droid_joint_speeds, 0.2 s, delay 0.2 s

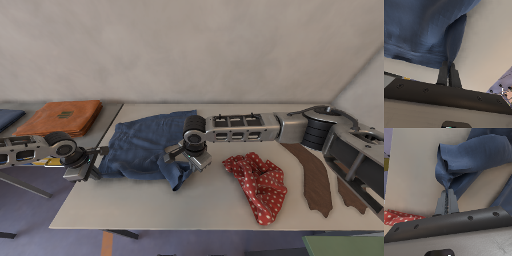R joints 72 17 -95 102 71 -83 -45, 362 -7 881, 0 0 -100, 75 66 0, 4. L joints 86 74 -123 105 77 -55 -45, 351 381 831, 0 0 -100, -99 -15 0, 5. Torso joints 470. Base. Head 0 46. Camera 121 0 1344, 70 0 -72, 0 -100 0

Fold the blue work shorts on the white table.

[0.09, -0.02, 0.16, 0.14, 0.12, -0.24, 0.62, 0.99, 0.00, 0.02, 0.00, 0.01, 0.00, -0.01, -0.01, 0.98, 0.000, 0.000, 0.000, 0.00, 0.00, 0.00]
